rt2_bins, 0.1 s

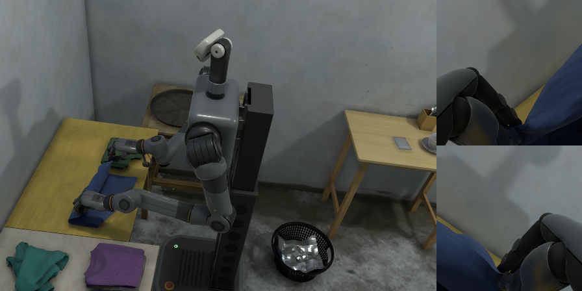R 446 -54 127, 54 -5 -84, 83 -7 55, 0, tips 16 38 123, 24 51 125, 6 51 126, -13 48 121. L 504 194 81, 54 -4 -84, -84 7 -54, 0, tips 16 -36 124, 24 -52 126, 6 -53 125, -13 -47 121. Base. Camera 63 1248 1384, -3 -76 -65, -99 -6 12

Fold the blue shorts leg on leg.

0 120 128 124 127 123 128 255 128 128 128 128 128 128 128 128 128 128 128 128 124 128 126 127 121 128 255 128 128 128 128 128 128 128 128 128 128 128 128 128 128 128
